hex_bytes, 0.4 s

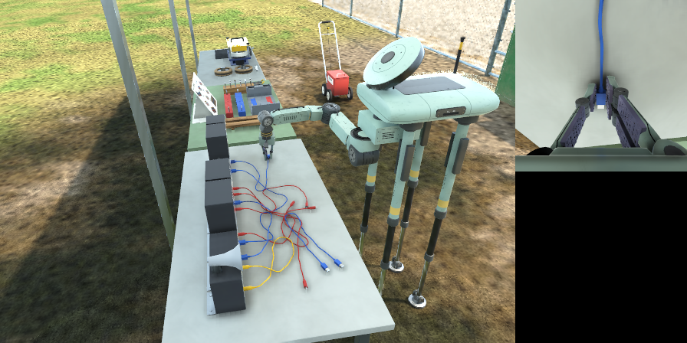R -8 968 1704, 1 99 15, -100 0 10, 15. Base. Camera 1808, -4 53 85, 100 7 0

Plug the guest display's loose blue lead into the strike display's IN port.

7FA8267847DD801795FFF7FC8017FF
